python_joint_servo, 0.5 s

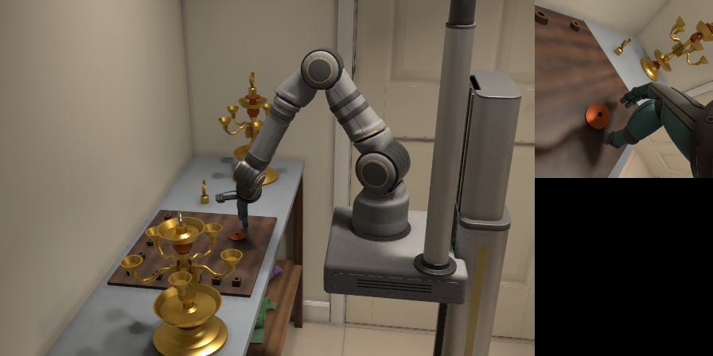R joints 20 28 19 127 -79 44 138, 419 -108 59, 0 0 -100, 28 -96 0, 60, tips 12 3 104, 20 76 106, 6 76 105. Torso joints 491. Base. Camera 77 1316 857, 17 -89 -42, -98 -18 -2
arm.servo_j([0.352, 0.493, 0.334, 2.210, -1.379, 0.768, 2.405])
arm.gripper.move(0.060)
arm.move_thumb(0.012, 0.003, 0.104)
arm.move_index(0.020, 0.076, 0.106)
arm.move_middle(0.006, 0.076, 0.105)
torso.move(0.491)
base.move(0.000, 0.000, 0.000)

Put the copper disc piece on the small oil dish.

arm.servo_j([0.300, 0.647, 0.307, 2.098, -1.435, 0.787, 2.471])
arm.move_thumb(0.012, 0.004, 0.104)
arm.move_index(0.020, 0.075, 0.106)
